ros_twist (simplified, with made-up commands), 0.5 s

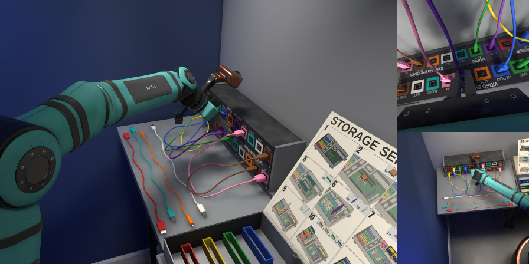R 861 -231 136, 43 -56 -71, 80 61 0, 10. Camera -97 -401 641, 85 23 -48, 27 -96 2

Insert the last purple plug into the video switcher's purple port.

twist: {linear: {x: 0.010, y: -0.009, z: -0.003}, angular: {x: 0.00, y: 0.00, z: 0.00}}
gripper: {position: 0.000}
